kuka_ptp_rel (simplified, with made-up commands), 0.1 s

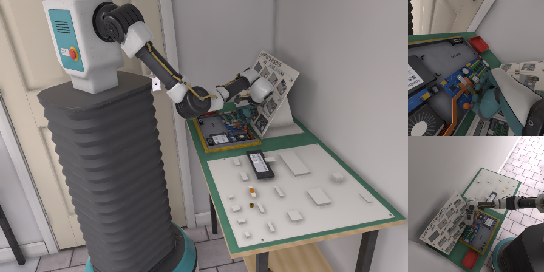R joints 14 32 81 69 -84 -72, 441 -334 19, 2 5 -100, 39 92 6, 1, tips 17 35 106, 19 58 108, 6 44 67, -10 41 60, -22 40 54. Torso joints 436. Base. Camera -641 -1068 642, 66 59 -46, 64 -77 -7

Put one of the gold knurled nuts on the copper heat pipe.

PTP_REL {A1 -4.31, A2 -0.14, A3 4.84, A4 -5.56, A5 6.92, A6 11.97}
GRIP(0.5)
SET_middle({middle_x 0.0, middle_y -0.1, middle_z -1.5})
